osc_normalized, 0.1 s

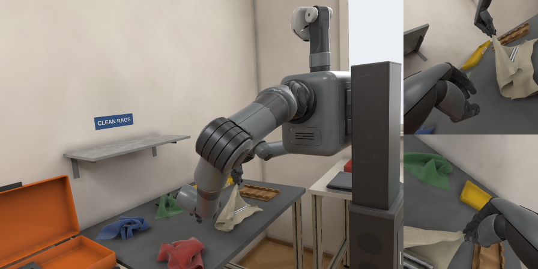R 456 -52 107, -1 -1 -100, 99 -12 0, 0, tips 15 42 124, 24 49 125, 6 47 124, -13 48 121. L 415 246 63, 26 -29 -92, -63 68 -39, 19, tips 16 -29 123, 25 -65 124, 6 -65 124, -14 -66 121. Base. Camera -297 927 502, 69 -71 -13, -72 -69 -8

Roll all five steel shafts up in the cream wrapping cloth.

[0.000, 0.000, 0.000, 0.000, 0.000, 0.000, 1.00, 0.000, 0.000, 0.000, 0.000, 0.000, 0.000, 0.000, 0.000, 0.000, 0.000, 0.000, 0.000, -0.005, -0.019, 0.005, 0.013, 0.005, 0.079, 0.59, 0.000, 0.000, 0.000, 0.000, 0.000, 0.000, 0.000, 0.000, 0.000, 0.000, 0.000, 0.000, 0.000, 0.000, 0.000]
